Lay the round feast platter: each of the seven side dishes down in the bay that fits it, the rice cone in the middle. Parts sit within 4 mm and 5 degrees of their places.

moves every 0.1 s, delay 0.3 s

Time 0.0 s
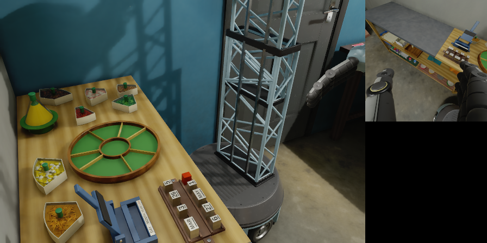C534 R603600414455569443419495559152t500408676i530590678m500590678r470590678e593445463

hold
Ri500503499r500503499
Ri500513494r500513494
Ri500520490r500520490
Ri500528482r500528482
Ri500522485r500522485
Ri500515489r500515489
Ri500507494r500507494
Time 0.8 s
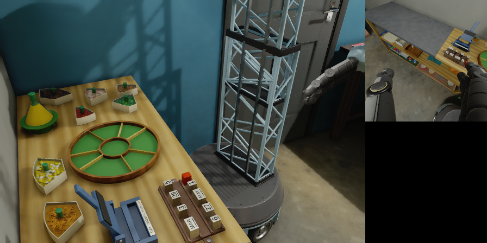C534 R603600414455569443419495559152t500408676i530609669m500590678r470609669e593445463

hold
Ri500501499r500501499
R495500502t500504500m500497500
R487500504t500507500m500493500
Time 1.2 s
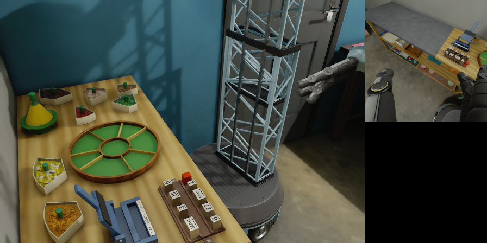C534 R603600414455569443419495559152t500407676i530622660m500590678r470622660e593445463

R476500507t500510500m500490500
R465500510t500511500m500490500
R454501514t500510499m500490499
R445503518t500508499m500489499
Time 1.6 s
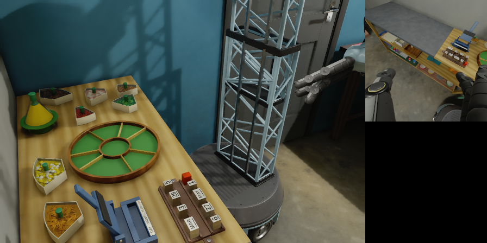C534 R599601415454569443419495559146t500414676i530623659m500583679r470623659e590444463

R438505521t500507499m500489499
R433505523500501500500t500506500m500490500
R433506525500502500500t500507500m500490500
R433507526500504500500t500507500m500489500e467504494
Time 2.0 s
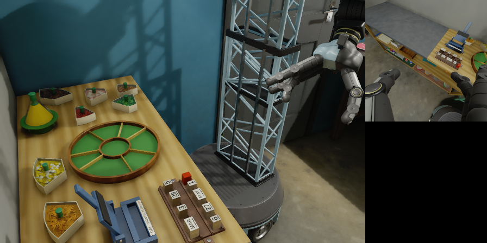C534 R578602422455569443419495559121t500425676i530623659m500569678r470623659e580442461

R435509527500506500500t500508500m500488500
R435509527500507500500t500509500m500488500
R435511529500508500500t500509500m500488500
R435512530499508500500t500509500m500488500
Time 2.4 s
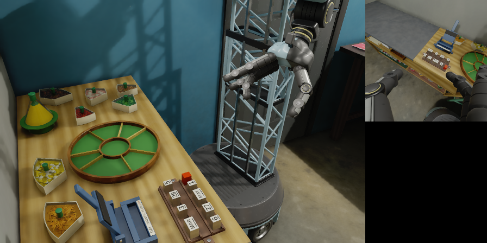C534 R551604432453569445422496562102t500432676i530623659m500557678r470623659e565443459

R437512531499509500500t500509500m500488500e460517494
R438512531500509500500t500509500m500488500e459517497
R439512532500508500500t500509500m500495500e456518499
R438514534500508500500t500509500m500495500e454521500
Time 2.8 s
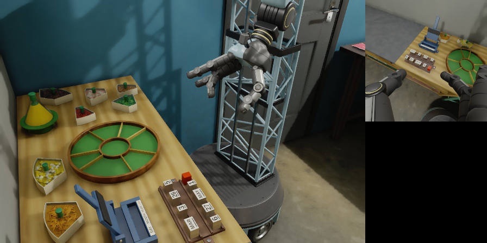C534 R525609444447569450429497571078t500441676i530623659m500543678r470623659e548449456

R439514536499508500500t500510500e454521501
R441515536499509500500t500512500e453522503
R443515538499509500500t500512500e452522506
R443515539500508500500t500503499i500501499m500494499r500501499e451523510
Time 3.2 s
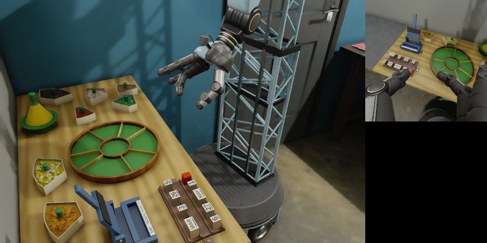C534 R500615458442568456438497578061t500451676i530623659m500536678r470623659e530456456

R443515541500508500500t500508498i500498501m500484496r500498501e452521512
R445516542500508500500t500502500i500502498m500501500r500502498e452522514
R447517543500508500500t500504500i500503497m500500501r500503497e452523517
R448517545499508500500t500501501i500503497m500509502r500503497e453523519
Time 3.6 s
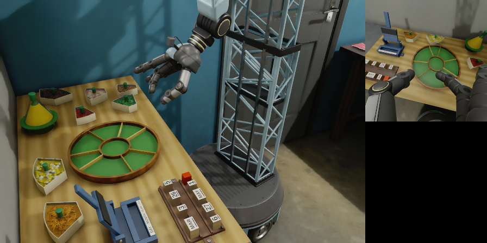C534 R477621474437568462447498585046t500460675i530621660m500529677r470621660e510465460

R449517547499509500500i500505496m500505501r500505496e454523522
R451516549500509500500e455522525
R453517550500508500500i500505496r500505496e457523526
R455517552500508500500i500505496r500505496e459524528
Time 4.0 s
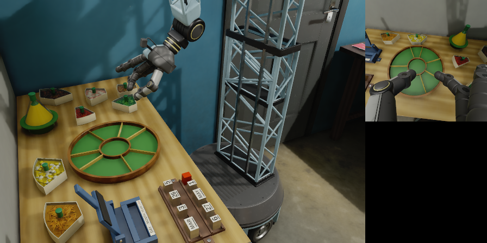C534 R456628492434568469457499590046t500463676i530619662m500533678r470619662e491475468

R456518553499508501500i500502498r500502498e459524530
R457518554500509500500i500501499r500501499e462522532
R459519554500508500500i500501499r500501499e464522533
R459518554500507500500i500503497r500503497e465523537
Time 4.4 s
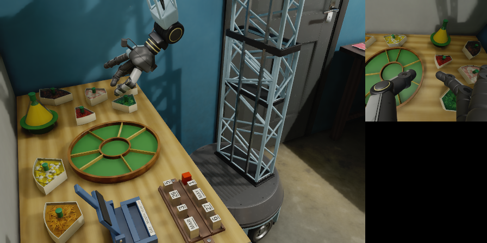C534 R438635513430568476467500595048t500463676i530624658m500534678r470624658e473484479

R461519556500505500500e466525539
R461519555500503500500
R465519550e473524535
R469518543
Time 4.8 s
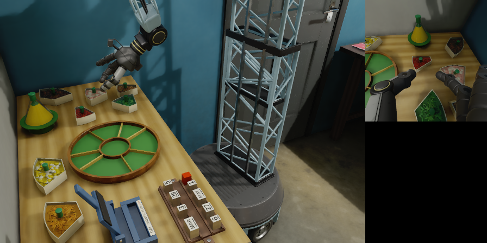C534 R421643535428567483476500597048t500463676i530623659m500534678r470623659e459494494

R476515532e485519525
R481513523e490514517
R487508514
R493505507
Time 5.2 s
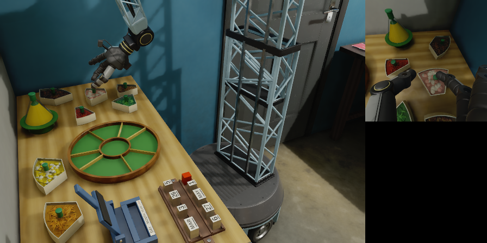C534 R409650553428567483477500597048t500463676i530623659m500534678r470623659e449503508

hold
hold
hold
R501503500t500502500i500502498m500498500r500502498
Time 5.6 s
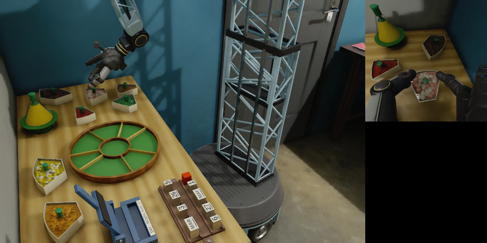C534 R405653557428568483477500597048t500463676i530623659m500534678r470623659e448505511

R502507501t500505500m500495500
R503510501t500505500
R503511501t500505500m500495500
R503512500t500505500m500495500
R502512501t500505500m500495500e501513501
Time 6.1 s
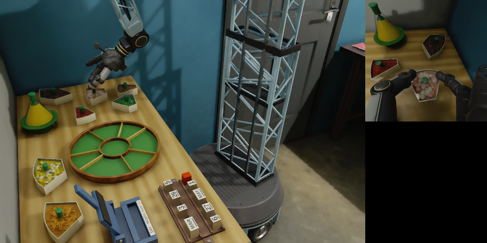C534 R405654557428568483478500597043t500466676i530622660m500532678r470622660e448507511

R500510500t500505500m500495500e502511499
R500509500t500505500m500495500
R501507500t500505500m500495500
R501504500t500505500m500495500
